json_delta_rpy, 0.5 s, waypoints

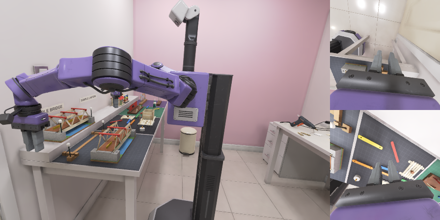R 588 -278 153, 0 0 -100, 65 -76 0, 21. L 559 420 162, 0 0 -100, 100 5 0, 21. Base. Camera 47 855 449, 13 -96 -25, -99 -14 5

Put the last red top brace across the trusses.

{"right": {"position": {"x": 22.0, "y": -45.8, "z": -88.4}, "rotation": {"roll": -0.1, "pitch": -0.1, "yaw": 10.6}}, "left": {"position": {"x": 0.2, "y": 0.2, "z": -0.3}}}
